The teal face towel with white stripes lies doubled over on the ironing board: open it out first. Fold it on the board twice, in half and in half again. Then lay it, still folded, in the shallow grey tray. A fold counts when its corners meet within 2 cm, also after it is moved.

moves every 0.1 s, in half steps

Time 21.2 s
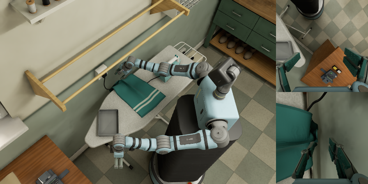C557 R497908553467593516433465566045e572847522 L498874380500600500502500400120e556830381

R503448494492500483500
R502454496492500483500
R503470497
R501488499497500494500
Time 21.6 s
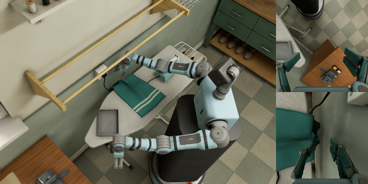C557 R497900553476596512431474567050e566839522 L498874380500600500502500400120e556831381

R501498499499500499500
hold
hold
hold
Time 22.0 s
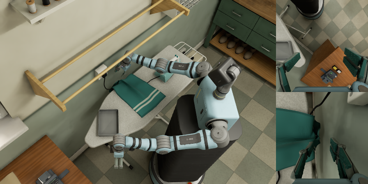C557 R497900553476596512431475567050e566838522 L498874380500600500502500400120e556831381

hold
hold
hold
hold
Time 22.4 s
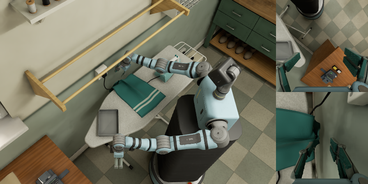C557 R497900553476596512431475567050e566838522 L498874380500600500502500400120e556831381

hold
hold
hold
hold
